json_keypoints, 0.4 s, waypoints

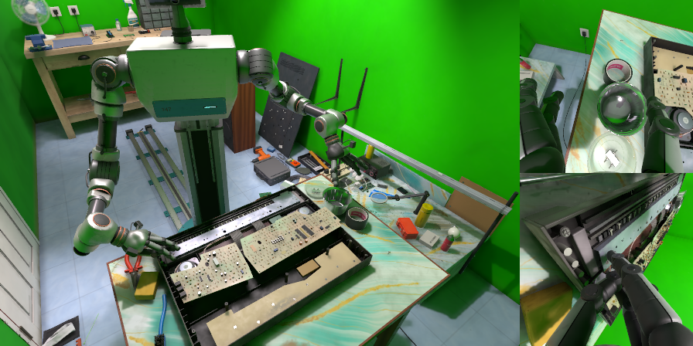R 513 -104 67, 3 77 -63, -20 62 76, 0, tips 0 26 135, 23 9 155, 0 34 156, -23 9 155. L 283 595 141, 64 29 -71, 48 -87 9, 126, tips 0 73 146, 23 -97 133, 0 -73 147, -23 -99 133. Base. Camera 1162 116 882, -79 11 -61, 13 99 0
{"right": {"points": [509.2, -197.4, 142.3, 514.8, -110.7, 59.0, 510.7, -98.2, 74.1], "thumb": [0.0, 26.5, 135.3], "index": [23.0, 9.4, 155.5], "middle": [0.0, 34.2, 155.5], "ring": [-23.0, 9.1, 155.2]}, "left": {"points": [206.2, 560.6, 226.1, 318.5, 531.1, 147.1, 248.1, 658.6, 134.6], "thumb": [0.0, 72.5, 146.3], "index": [23.0, -97.3, 133.2], "middle": [0.0, -72.6, 147.0], "ring": [-23.0, -98.6, 132.7]}, "base": [0.0, 0.0, 0.000]}

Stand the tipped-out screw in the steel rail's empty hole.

{"right": {"points": [509.4, -197.2, 141.8, 515.1, -110.5, 58.4, 511.0, -98.0, 73.5], "thumb": [0.0, 32.0, 130.9], "index": [23.0, 6.8, 154.2], "middle": [0.0, 22.3, 155.4], "ring": [-23.0, 9.0, 155.2]}, "left": {"points": [215.3, 563.7, 228.6, 326.1, 538.7, 149.9, 256.0, 655.0, 133.3], "thumb": [0.0, 65.7, 144.6], "index": [23.0, -101.7, 129.7], "middle": [0.0, -63.6, 146.7], "ring": [-23.0, -103.1, 128.6]}, "base": [-0.1, -0.1, 0.000]}
